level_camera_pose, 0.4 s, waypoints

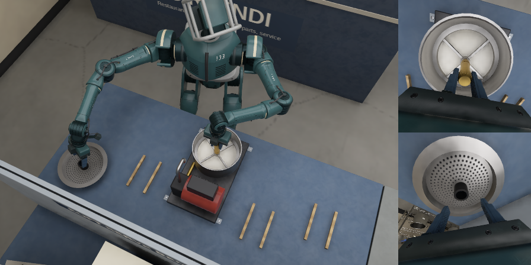R -612 1416 652, -26 94 -23, 64 -1 -77, 72. L 23 1371 688, -3 100 -1, 90 2 -43, 27. Base. Camera 1509, -4 88 48, 100 4 0
R347854413474594477564499423072 L506843422497600499590502457027 B500500500

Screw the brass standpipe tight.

L505843422497600500561502421010
